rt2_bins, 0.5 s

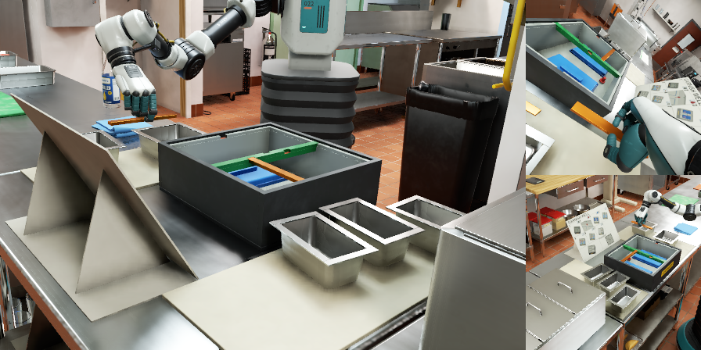R 548 -441 1055, 0 0 -100, 75 66 0, 6, tips 18 32 106, 18 60 108, 7 45 63, -10 42 56, -22 42 51. Base. Camera 1775 -145 1395, -94 0 -35, -2 100 4

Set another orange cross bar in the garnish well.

0 128 128 128 128 128 128 255 128 128 128 128 128 128 128 128 128 128 128 128 128 128 128 147 223 110
